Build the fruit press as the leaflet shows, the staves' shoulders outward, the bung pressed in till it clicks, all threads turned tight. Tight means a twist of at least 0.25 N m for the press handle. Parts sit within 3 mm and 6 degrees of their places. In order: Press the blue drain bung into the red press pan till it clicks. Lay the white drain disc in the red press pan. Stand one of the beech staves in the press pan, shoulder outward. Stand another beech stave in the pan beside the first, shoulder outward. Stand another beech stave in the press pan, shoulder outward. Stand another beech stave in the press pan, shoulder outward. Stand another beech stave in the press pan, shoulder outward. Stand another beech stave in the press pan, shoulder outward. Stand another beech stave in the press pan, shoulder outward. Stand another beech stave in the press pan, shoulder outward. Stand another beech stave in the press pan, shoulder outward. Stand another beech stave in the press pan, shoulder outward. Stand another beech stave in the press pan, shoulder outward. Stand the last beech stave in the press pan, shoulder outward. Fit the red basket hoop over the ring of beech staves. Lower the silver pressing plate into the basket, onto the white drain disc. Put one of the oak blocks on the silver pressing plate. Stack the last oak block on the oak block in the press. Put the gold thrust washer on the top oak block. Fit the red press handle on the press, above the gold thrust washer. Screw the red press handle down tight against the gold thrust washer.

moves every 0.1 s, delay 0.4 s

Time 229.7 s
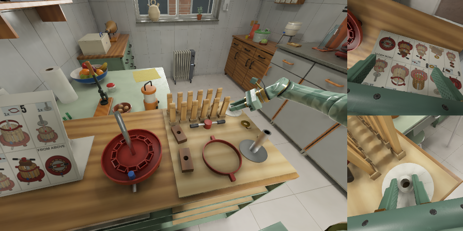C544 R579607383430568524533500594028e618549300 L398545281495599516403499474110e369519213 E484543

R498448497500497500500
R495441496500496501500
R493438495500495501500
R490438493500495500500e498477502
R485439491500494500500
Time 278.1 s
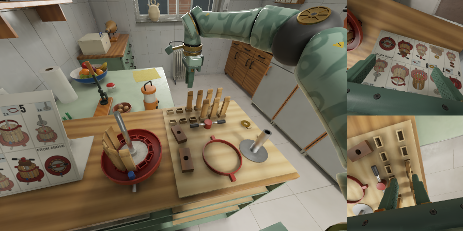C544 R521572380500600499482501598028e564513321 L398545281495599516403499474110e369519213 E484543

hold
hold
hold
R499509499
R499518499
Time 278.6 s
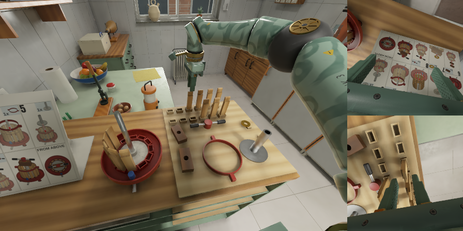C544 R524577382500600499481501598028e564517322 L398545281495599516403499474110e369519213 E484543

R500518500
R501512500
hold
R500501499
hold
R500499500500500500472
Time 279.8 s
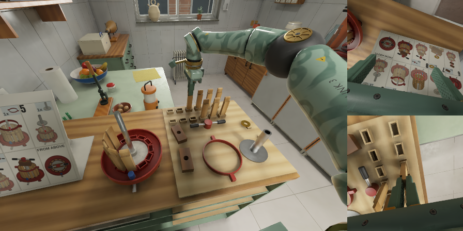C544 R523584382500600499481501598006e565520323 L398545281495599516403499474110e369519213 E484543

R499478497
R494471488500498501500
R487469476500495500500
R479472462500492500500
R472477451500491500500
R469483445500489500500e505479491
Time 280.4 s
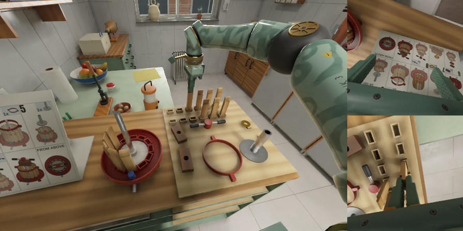C544 R523578381500600499481501598006e565518323 L398545281495599516403499474110e369519213 E484543

R469487444499488501500e500480491
R469490444499487501500e496485493
R468493443500487500500
R467496443500487500500
R467497443499487501500
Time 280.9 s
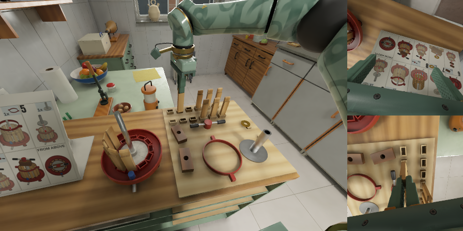C544 R509566357500600501464499593006e570506318 L398545281495599516403499474110e369519213 E484543

R467500443499488501500
R468503444500490501500
R470507447500492501500
R474511454499494500500
R482515469
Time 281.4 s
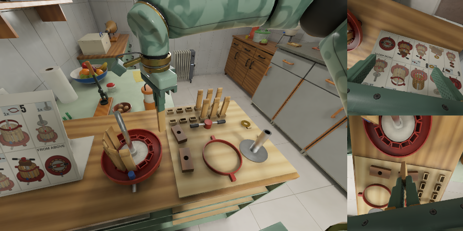C544 R491563327499600501443499582006e564499315 L398545281495599516403499474110e369519213 E484543

R490518483499499501500
R497516492
R500510497
R500504499
R500501500
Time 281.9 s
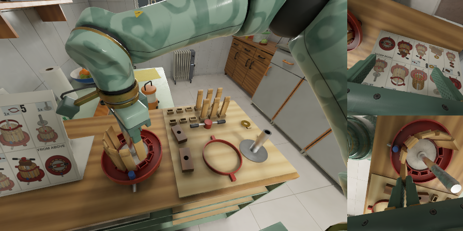C544 R478568304499600501434499575006e550498314 L398545281495599516403499474110e369519213 E484543

R500500500
hold
hold
R500501500
R501503501500499499500
R501504501
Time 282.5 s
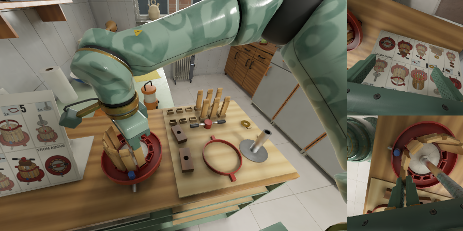C544 R477573303498600501434498575006e548501315 L398545281495599516403499474110e369519213 E484543

R500504500
R500505499
R501505499
R500505500
R500505500
R500505499500500500516
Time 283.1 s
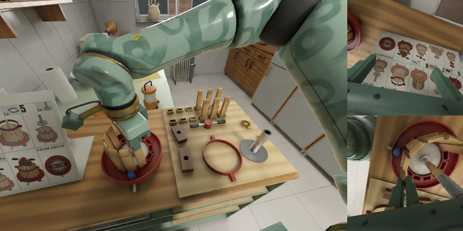C544 R478574303499600500433499574006e547502315 L398545281495599516403499474110e369519213 E484543

R501504499
hold
hold
hold
hold
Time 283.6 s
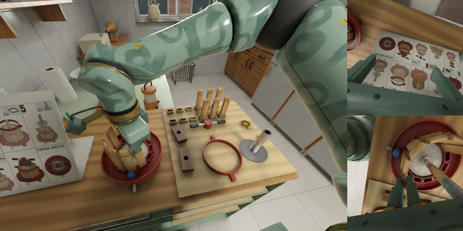C544 R477577303499600501433499574022e547504316 L398545281495599516403499474110e369519213 E484543

hold
hold
R500490500
R501480501501501501500
R507478508501502501500
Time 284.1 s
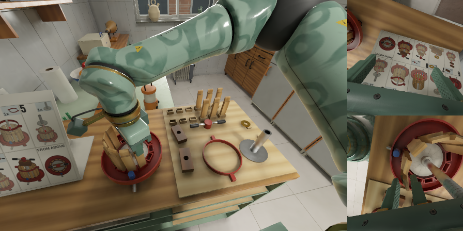C544 R478578303499600501433499574022e547504316 L398545281495599516403499474110e369519213 E484543

R516480516500504500500
R528483528500507499500
R538487538500509499503
R542491542499510500500
R543494544499512500500
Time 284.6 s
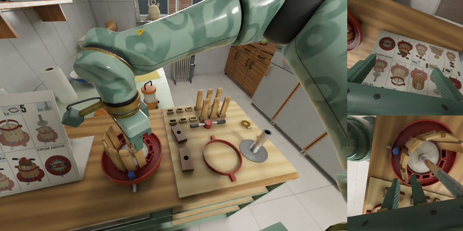C544 R479571305498600502434498575022e550501315 L398545281495599516403499474110e369519213 E484543

R544497545500513499500
R544499544500513499500
R544501544500513499500
R544503545500513499503e522504496
R544505545500513499500
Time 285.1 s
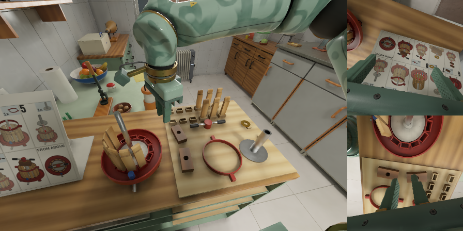C544 R498565325499600500449499586025e570500315 L398545281495599516403499474110e369519213 E484543

R543507544500512499500
R541512541500509499500
R536515537501507499500
R525517526
R514517515
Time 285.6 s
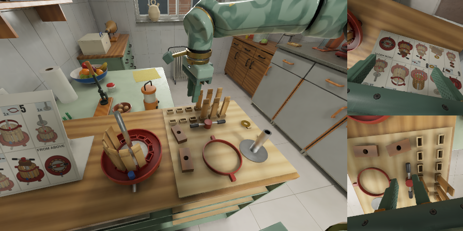C544 R523566349499600499471500596028e586503313 L398545281495599516403499474110e369519213 E484543

R506515506
R502510501
hold
R500501500
hold
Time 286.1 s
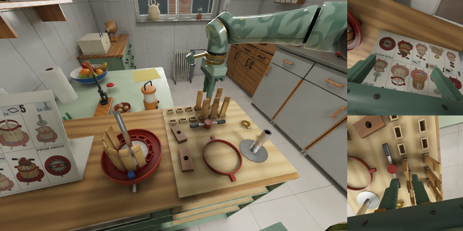C544 R539574365500600499481501598028e589509314 L398545281495599516403499474110e369519213 E484543

hold
R500509499
R500518498
R500517499499500500500
R500511500
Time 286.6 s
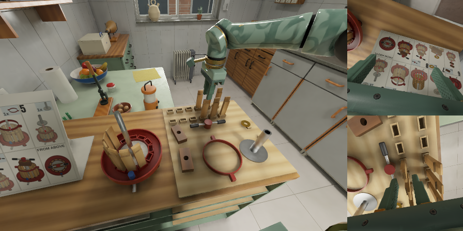C544 R539577366500600500482500598028e590511315 L398545281495599516403499474110e369519213 E484543

R500506500
hold
hold
R500499499500500500472
hold
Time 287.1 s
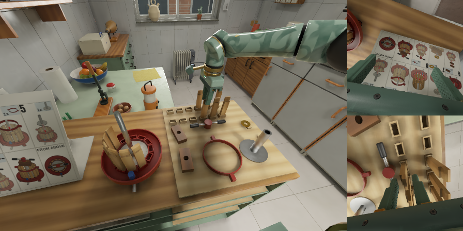C544 R539584366500600499481501598028e590514316 L398545281495599516403499474110e369519213 E484543

hold
hold
hold
hold
R500490500
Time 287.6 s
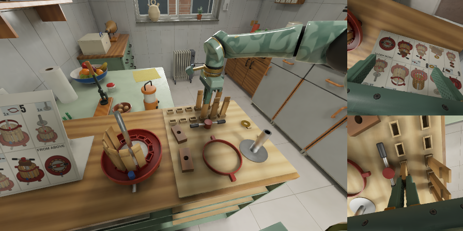C544 R539584366500600499481501598006e590514316 L398545281495599516403499474110e369519213 E484543

R500481499500501500500
R495476497501506500500
R488475494500513500500
R475476488500523500500
R462477482500533500500
R454481477500541500500
R452485476501547500500e470487502
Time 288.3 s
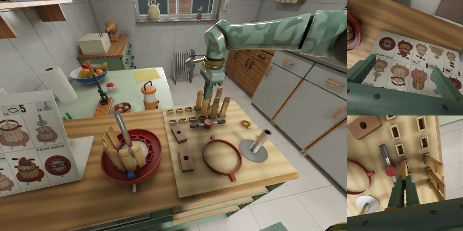C544 R537576365500600500488500599006e589511315 L398545281495599516403499474110e369519213 E484543

R453489477501549500500
R455491478500549500500
R456494478500548500500
R456495478500548500500
R456496478500549500500
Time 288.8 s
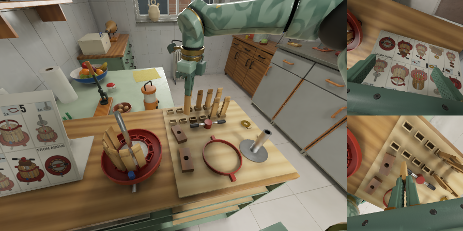C544 R515566354501600500558499581006e578504316 L398545281495599516403499474110e369519213 E484543

R455497478500549500500
R452499476500549500500
R450501475500548500500
R451503476500542500500
R455505478500534500500
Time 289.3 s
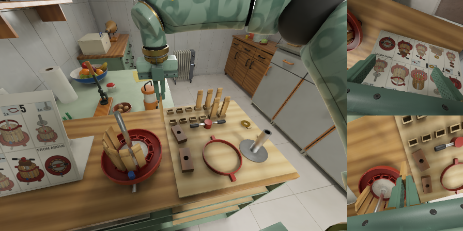C544 R490563343503600499600497502006e558502317 L398545281495599516403499474110e369519213 E484543

R464506482500523500500
R474508487501513501500
R483512492501506501500
R489516495
R494515497
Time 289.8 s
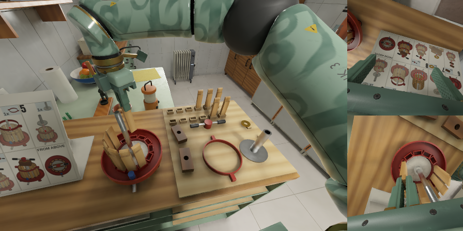C544 R464565330503600497573496431006e534505312 L398545281495599516403499474110e369519213 E484543

R499510500
R501504500
hold
hold
hold
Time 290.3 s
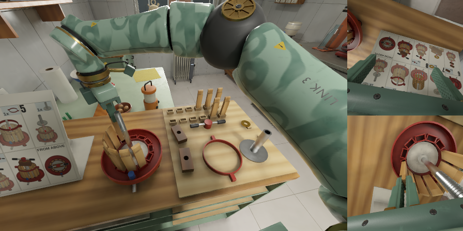C544 R456572327502600497567496426006e525510310 L398545281495599516403499474110e369519213 E484543

R501501500
R501503500500501500500
R500504500
R500505500
R500505499
R501505499
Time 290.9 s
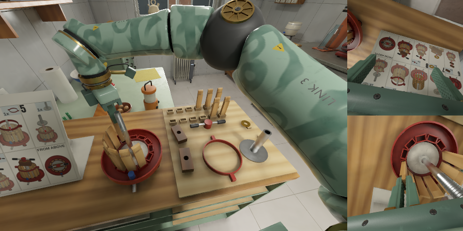C544 R457573327502600497567497425006e525510311 L398545281495599516403499474110e369519213 E484543

R501505500
R500505500
R500505499500500500516
R501503499
hold
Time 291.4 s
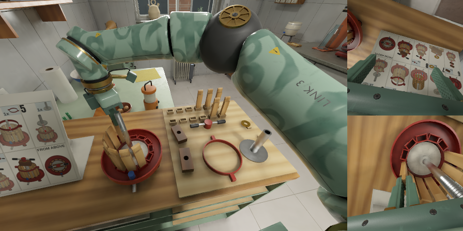C544 R456576327502600498566497425006e526512311 L398545281495599516403499474110e369519213 E484543

hold
hold
hold
hold
hold
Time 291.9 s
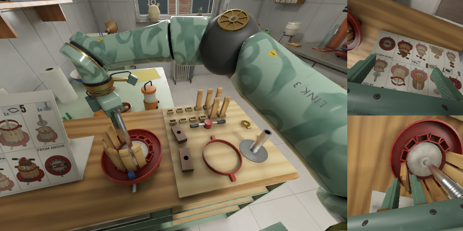C544 R457578327502600498566497425022e526513312 L398545281495599516403499474110e369519213 E484543

hold
R500491500
R501482501
R507479505501501500500
R517480512501503500500
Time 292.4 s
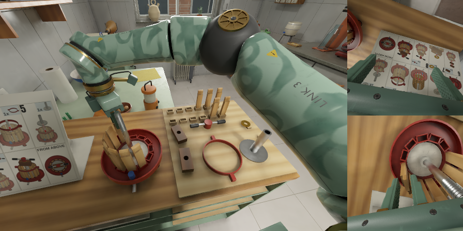C544 R457578327502600498566497425022e526513312 L398545281495599516403499474110e369519213 E484543

R530483522500505500500
R542487530500507500503
R547491534500509501500
R549494534500510500500
R549496535500511499500
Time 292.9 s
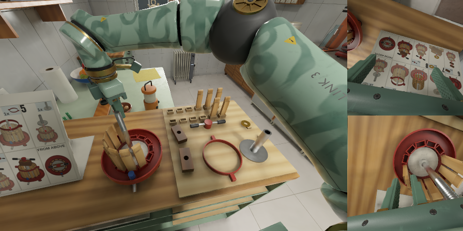C544 R462569331502600498564498423022e529508312 L398545281495599516403499474110e369519213 E484543

R549497535500511500500
R549499535501512500500
R549500535501512500500
R549502536501511500503
R549504535500511499500
